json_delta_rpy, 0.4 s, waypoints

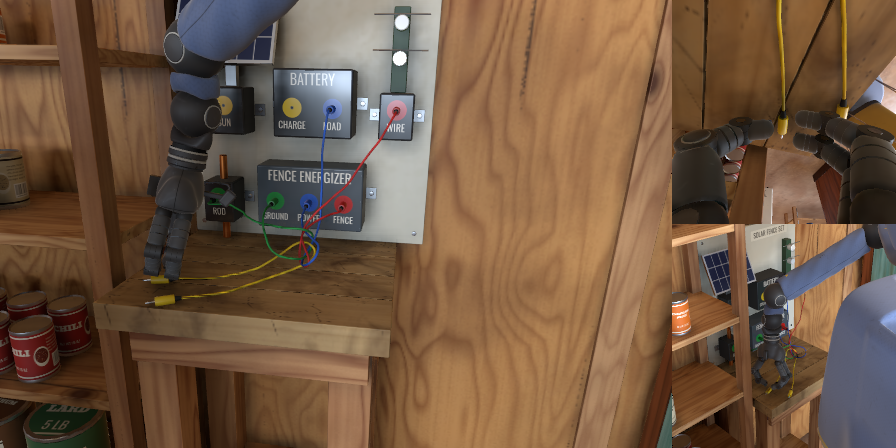R 629 128 792, -21 13 -97, -75 -65 8, 23, tips 0 -24 158, 15 22 160, -15 22 160. Camera 159 -465 1093, 83 48 -29, 50 -86 2

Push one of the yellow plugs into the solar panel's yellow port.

{"arm": {"position": {"x": -0.7, "y": 0.1, "z": -17.7}, "rotation": {"roll": 0.0, "pitch": -0.1, "yaw": 0.0}, "thumb": {"thumb_x": 0.0, "thumb_y": 0.1, "thumb_z": 0.0}, "index": {"index_x": 0.0, "index_y": -0.1, "index_z": 0.1}, "middle": {"middle_x": 0.0, "middle_y": -0.3, "middle_z": -0.1}}}
